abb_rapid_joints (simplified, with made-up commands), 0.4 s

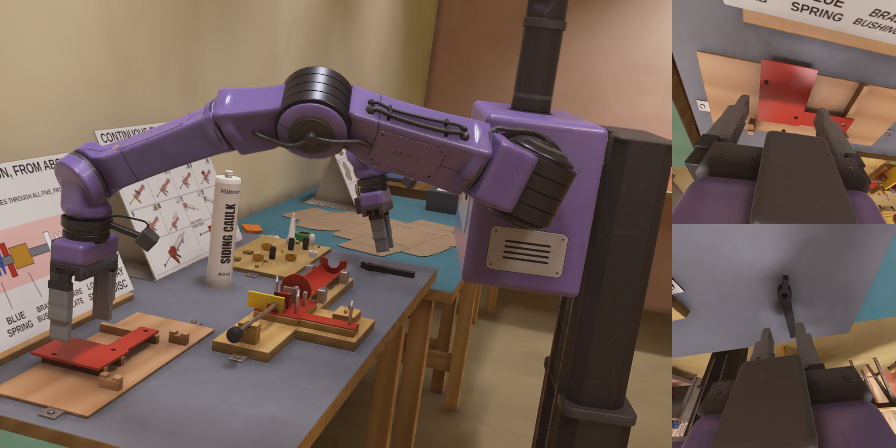R joints 125 119 52 118 -46 -141 71, 254 -497 59, -31 8 -95, -19 -98 -2, 33. L joints 108 15 30 52 -16 -75 24, 652 246 63, -1 0 -100, -19 -98 0, 94. Torso joints 769. Base. Camera 227 1367 492, 7 -98 -21, -99 -10 12
T_ROB_R: MoveAbsJ [125.0,118.9,51.8,118.3,-46.4,-141.2,71.4], v10, fine, tool0;
T_ROB_R: g_MoveTo 33.4;
T_ROB_L: MoveAbsJ [107.5,14.8,29.8,52.3,-15.8,-75.3,24.4], v10, fine, tool0;
T_ROB_L: g_MoveTo 94.0;
Set_torso [769.3];
Set_base [0.0,0.0,0.0];

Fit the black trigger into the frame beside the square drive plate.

T_ROB_R: MoveAbsJ [124.8,119.8,51.3,118.2,-49.8,-140.1,68.3], v30, fine, tool0;
T_ROB_L: MoveAbsJ [108.0,14.9,29.5,53.2,-16.4,-74.2,24.7], v10, fine, tool0;
